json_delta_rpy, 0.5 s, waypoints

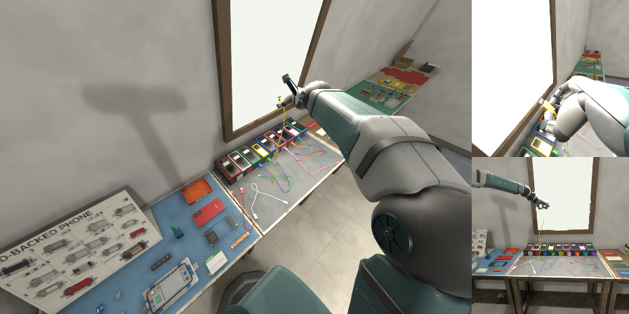R 494 584 470, -9 69 -71, 99 14 1, 4, tips 16 33 106, 19 60 108, 6 45 62. Base. Head 52 50. Camera -12 234 825, 40 51 -77, 79 -62 0

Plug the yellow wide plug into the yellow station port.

{"arm": {"position": {"x": 13.6, "y": 12.8, "z": -2.2}, "rotation": {"roll": 0.4, "pitch": -0.2, "yaw": -0.4}, "grip": 0.00, "thumb": {"thumb_x": 0.2, "thumb_y": 7.0, "thumb_z": -3.0}, "index": {"index_x": 0.2, "index_y": -8.0, "index_z": -4.1}, "middle": {"middle_x": 0.0, "middle_y": -0.7, "middle_z": 0.6}}, "base": {"forward": -0.1, "left": 0.0, "turn_left": 0.0}}
